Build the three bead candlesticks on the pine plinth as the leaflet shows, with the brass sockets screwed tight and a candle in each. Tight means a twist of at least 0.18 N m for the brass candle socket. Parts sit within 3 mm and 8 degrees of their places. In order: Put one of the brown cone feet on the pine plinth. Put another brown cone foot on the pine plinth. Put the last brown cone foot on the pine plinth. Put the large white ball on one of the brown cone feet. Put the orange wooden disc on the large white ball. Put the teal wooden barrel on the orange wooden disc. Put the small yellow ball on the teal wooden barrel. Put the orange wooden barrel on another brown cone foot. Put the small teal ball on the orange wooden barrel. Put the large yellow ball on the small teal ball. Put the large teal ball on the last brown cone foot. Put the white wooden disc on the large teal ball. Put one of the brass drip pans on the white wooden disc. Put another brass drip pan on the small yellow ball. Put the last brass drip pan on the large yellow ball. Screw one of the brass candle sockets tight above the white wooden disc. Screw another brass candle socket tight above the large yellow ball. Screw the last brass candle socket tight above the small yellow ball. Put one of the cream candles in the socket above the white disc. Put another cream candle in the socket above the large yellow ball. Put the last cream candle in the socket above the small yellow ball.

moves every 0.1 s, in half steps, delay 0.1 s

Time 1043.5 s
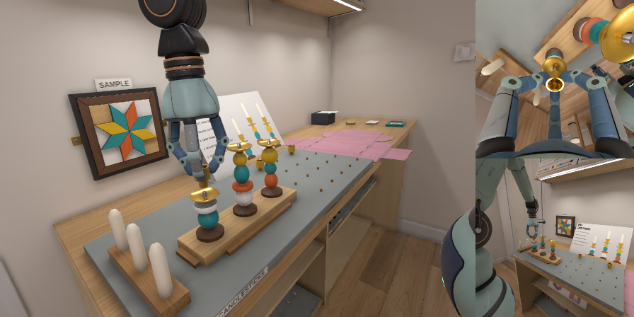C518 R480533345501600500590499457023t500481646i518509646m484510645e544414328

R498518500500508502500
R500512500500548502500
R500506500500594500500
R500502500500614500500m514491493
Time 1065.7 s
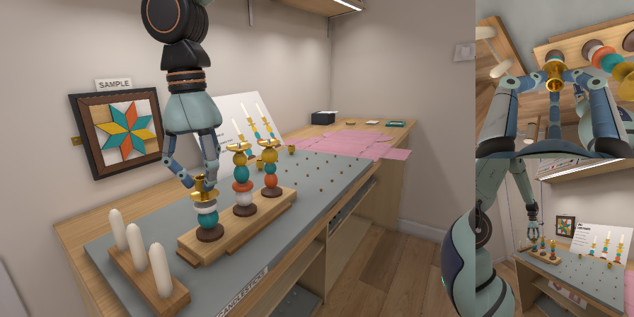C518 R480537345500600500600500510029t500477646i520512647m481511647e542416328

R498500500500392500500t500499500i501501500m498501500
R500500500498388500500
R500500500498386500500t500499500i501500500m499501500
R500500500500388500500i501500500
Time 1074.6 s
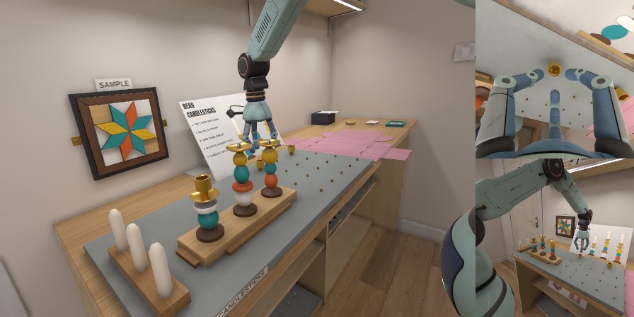C518 R512550436500600500576500565040t500472646i524514646m476514647e550441373

R498542500
R498544500t500505500i495498500m505496500
R500540500t500511500i490495500m510494500
R500530500t500507500i495497500m505497499
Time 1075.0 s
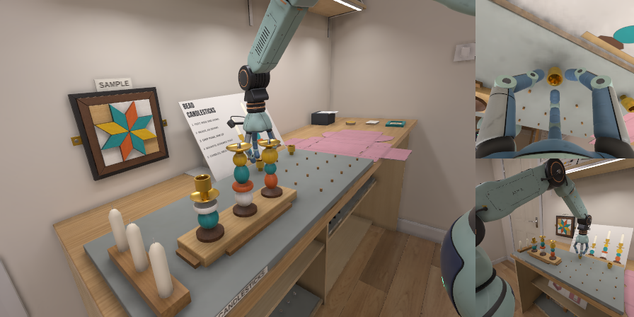C518 R512560436500600499576500565036t500474646i522513646m478513647e549445376

R500518500t500504499i495497498m506496497
Rt500507497i490494495m511493494
Rt500512494i484490491m517490491
Rm516491493
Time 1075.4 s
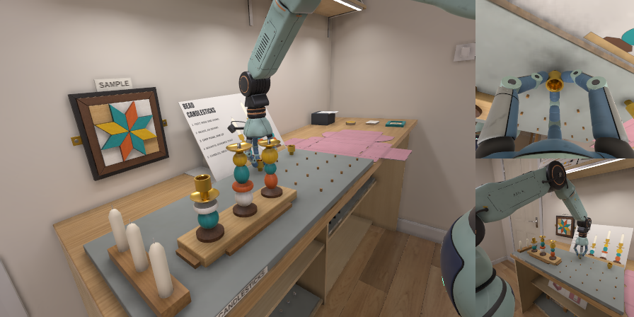C518 R512563436500600500576500565024t500480646i517510646m483509645e548447377

Ri485492493m515492493
Rm514492493
hold
R500498500
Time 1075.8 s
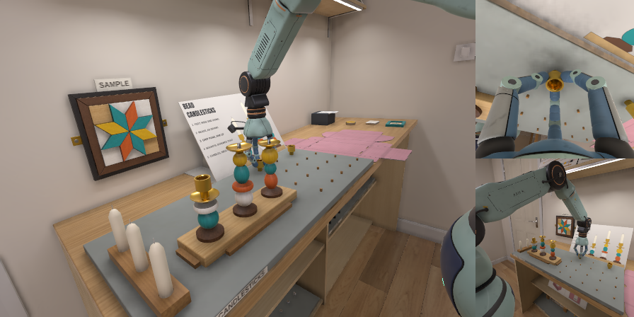C518 R512563436500600500576500565023t500480646i517509646m484510646e548447377

R500488500
R500476500
R500468500
R500466500
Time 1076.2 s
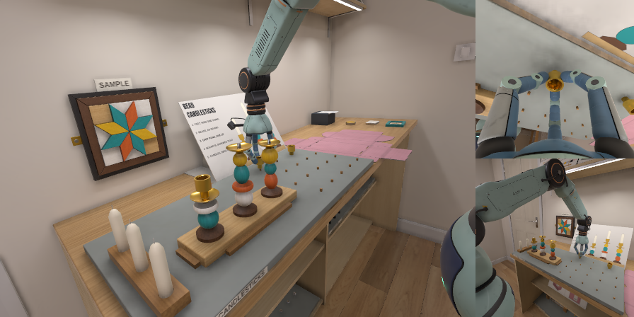C518 R512559436500600500576500565023t500480646i517509646m484510646e548446376

R500476500
hold
hold
hold
R500476492500480500500
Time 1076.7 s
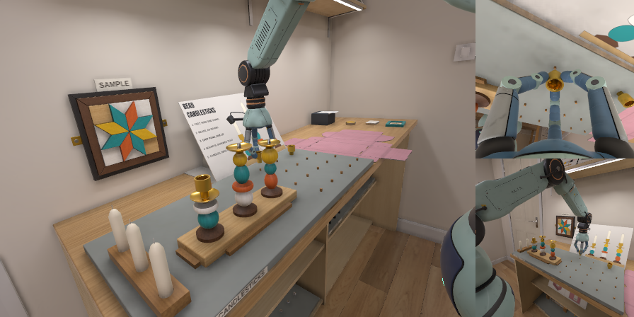C518 R512555436500600500576500565023t500480646i517509646m484510646e549443375

R500454482500456500500
R500452471500430500500
R501462465500408500500i484493492m513491493
R503470463500398500500
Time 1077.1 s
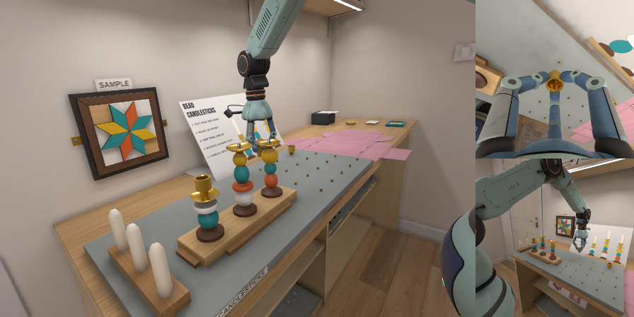C518 R512548432500600500553500585023t500480646i517509646m484510646e550437371

R503474463498398500500
R500474461498396500500
R500474461498398500500
R500474461500396500500
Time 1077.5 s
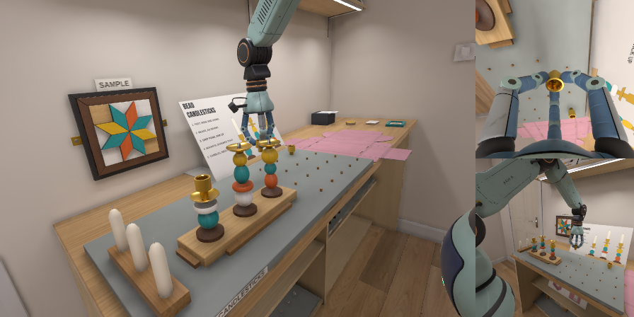C518 R513542424500600500478500598023t500480646i517510646m483509646e552429364

R503476463500396500500
R502476461498396500500
R500476461498398500500
R500476461500398500500
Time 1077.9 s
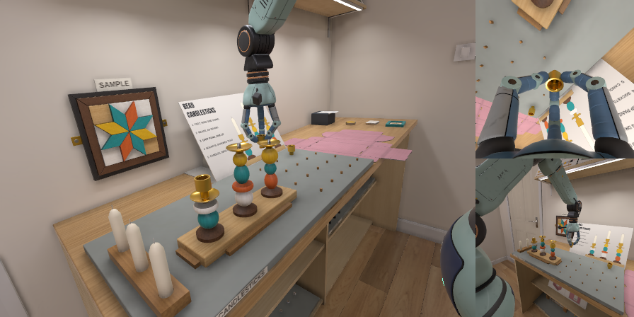C518 R513536415500600500415499553023t500480646i517510646m483509646e554423357

R502476461500396500500
R502476461498398500500
R500476461498396500500
R501478463500398500500
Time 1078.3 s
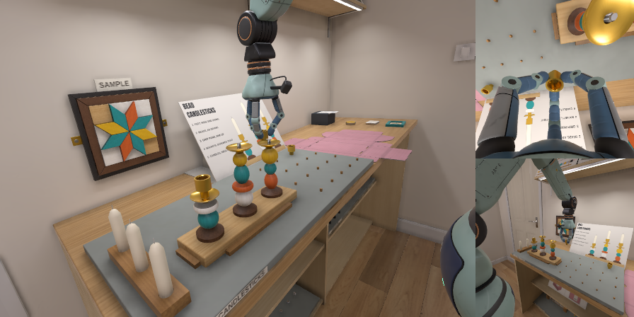C518 R514531406499600500403499478023t500480646i517510646m483509646e557417351

R503476463500398500500
R502476461500396500500
R502476461500396500500i486491492m515492493
R500476459500394500500
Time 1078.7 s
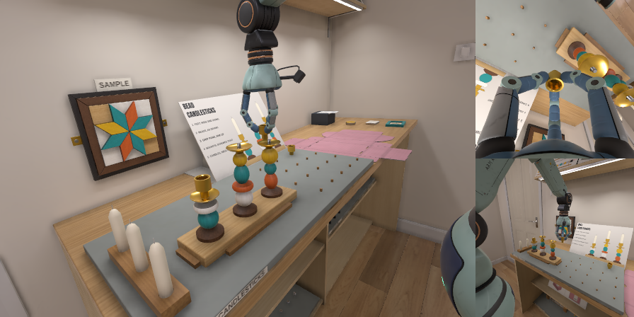C518 R514526398499600500445500416023t500480646i517510646m483509646e560412344

R500476461500398500500
R501476457498396498500
R503478454498402498500
R501488457500424500500
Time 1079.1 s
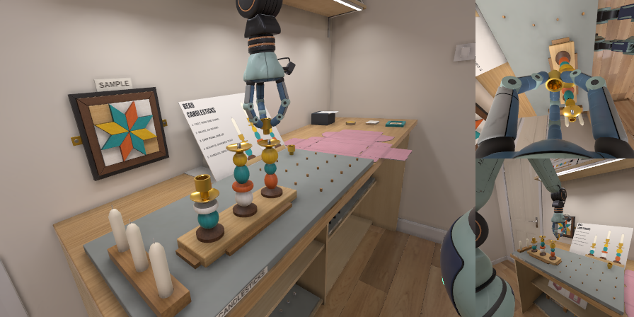C518 R514521389500600500521500402023t500480646i517509646m484509646e563408337

R501500465500454500500
R500504482498478500500
R501502494
hold
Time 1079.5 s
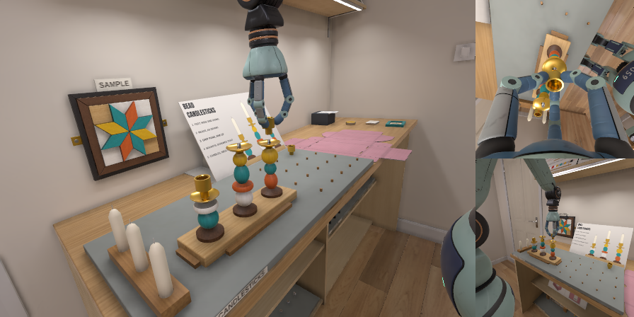C518 R515520382500600500558500418023t500480646i517509646m484509646e566406333

hold
R498508498
R498518498
R498522498
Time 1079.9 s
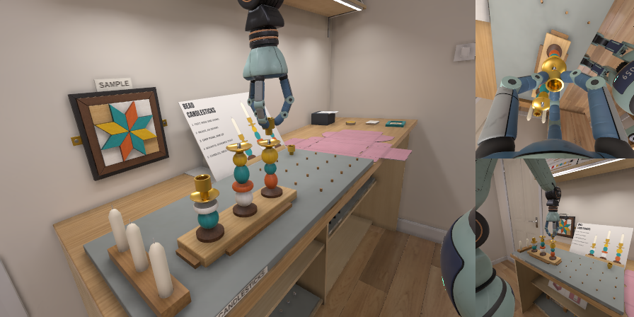C518 R515520381500600500558500418023t500480646i517509646m484509646e565406333

R500520500500508500500
R502512500500550500500
R500504500502594500500i484493492m513491493
R500504500502614500500
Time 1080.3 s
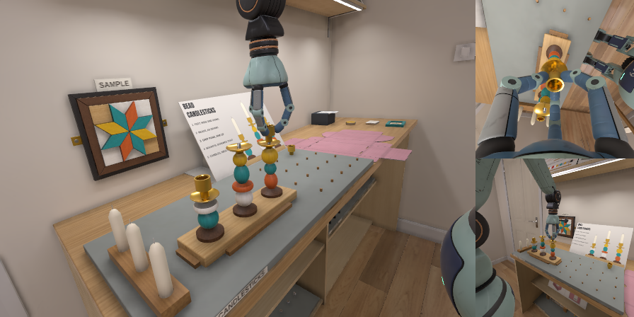C518 R515524381500600499544500410023t500480646i518509646m484510646e564407335

R500504500500618500500
R500504500500620498500
R500504498500620498500
R500504498500618500500
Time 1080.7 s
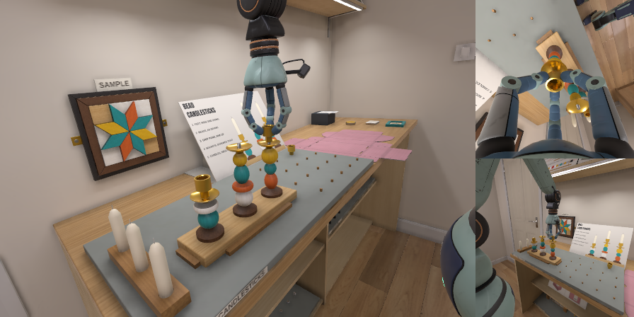C518 R515524381500600500460500408023t500480645i517509646m484509646e564407335

R500504498500620500500
R500504498500620498500
R500504498498620498500
R500504498500622500500
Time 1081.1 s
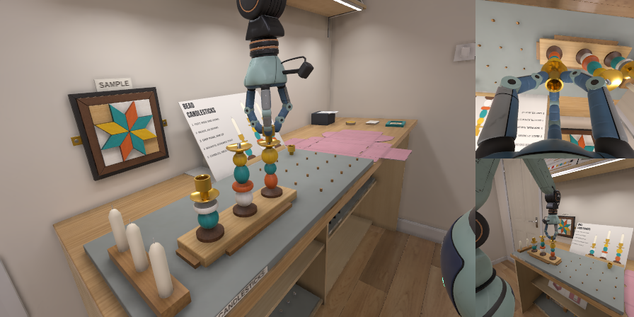C518 R514524381500600501404500473023t500480646i517509645m483509646e564407335

R500504498500620500500
R500504498500618500500
R500504498498620498500
R500504498498618500500
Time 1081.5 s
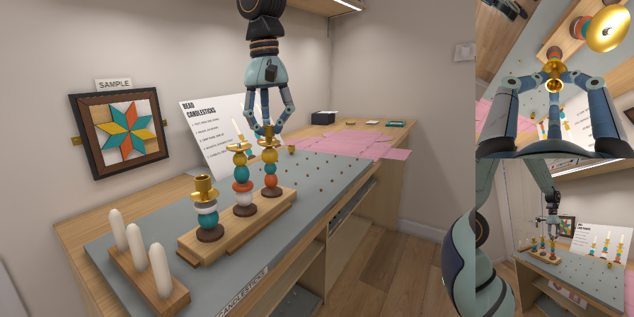C518 R515524382500600501419499559023t500480645i516509645m483509646e564407335

R500504498500618500500
R500504498500620500500
R500504498500620500500
R500504498500618500500
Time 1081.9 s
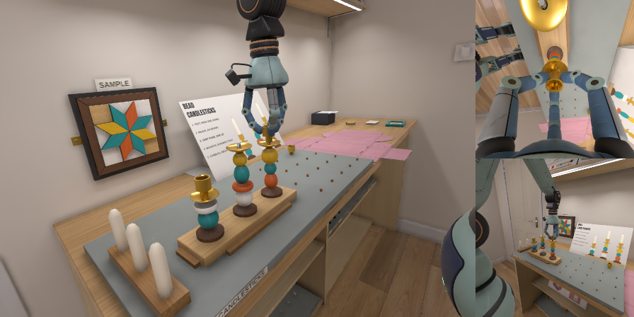C518 R515524382500600500495500600023t500480645i516510645m483509646e564407335

R498504498500620500500
R498504498498618500500
R498504498500620500500
R498504498500620498500
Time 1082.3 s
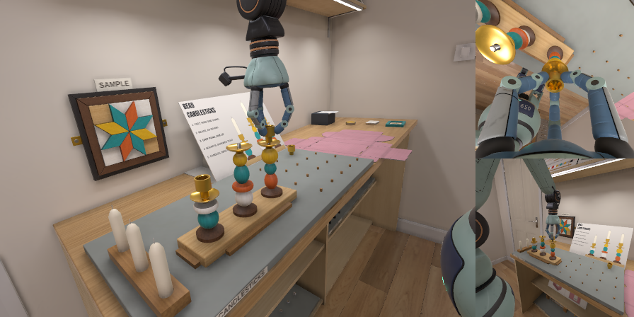C518 R515524381500600500574500567023t500481645i516510645m483509646e564407335

R498504498500620500500
R500504498500618500500
R500504498500612500500t500508497i489493495m511493495
R498504498500570500500t500503499i496498499m504498499
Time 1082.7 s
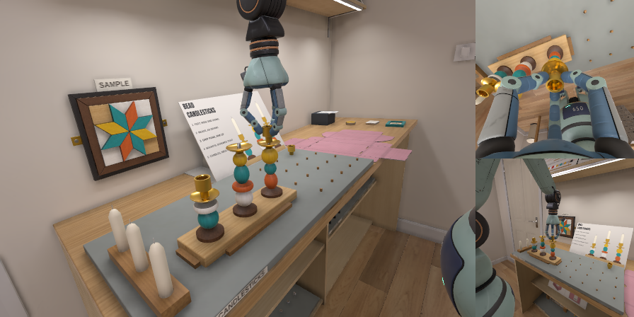C518 R515524381500600500599500484023t500481645i517510645m484509646e564407335

R498502498t500499500i500501500m499501500
Rt500497500i502502500m497501500
hold
hold
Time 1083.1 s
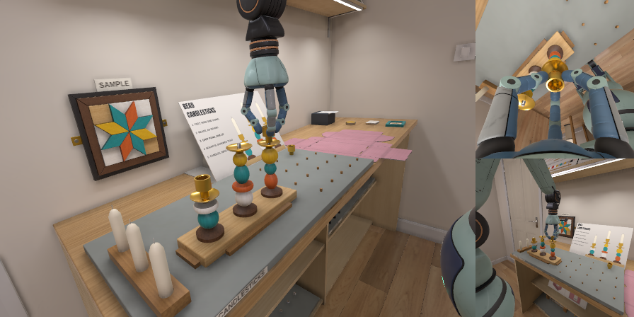C518 R514525381500600500589500455026t500479646i519511646m483511646e564407335

R500500500500502500500t500500499
R500498500i499500499
R500498500500492500500t500501500
R500498500500450500500
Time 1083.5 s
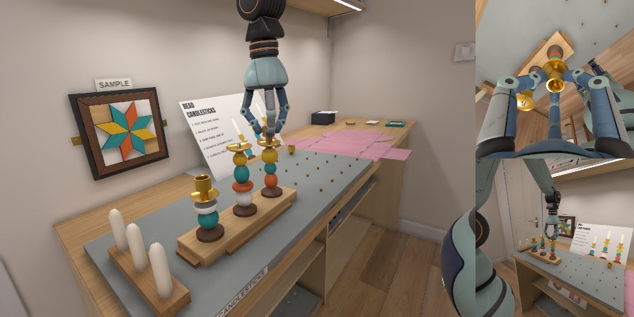C518 R514525381500600500589500454029t500478645i520512646m481511646e564407335

R500498500500406500500
R500500500500386500500
R500500500500382500500i499499500
R500500500500384500500
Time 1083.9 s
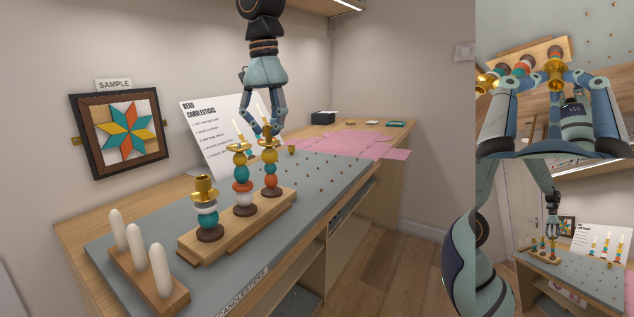C518 R514524381500600500599500512028t500478645i520512645m481511646e564407335

R500500500498382502500
R500500500498382500500
R500500500500382500500
R500500500500380500500
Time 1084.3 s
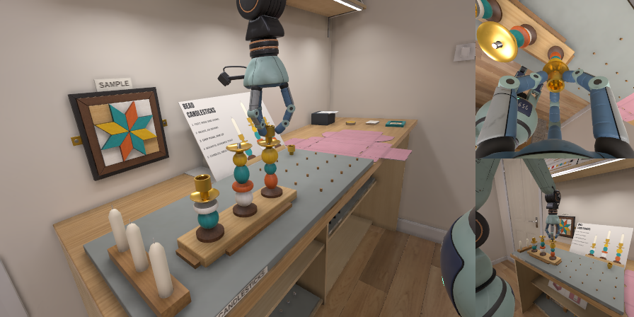C518 R515524381500600500554500584028t500479645i519512646m481511646e564407335

R500500500498382500500
R500500500498382500500
R500502500500380502500
R500500500500384502500
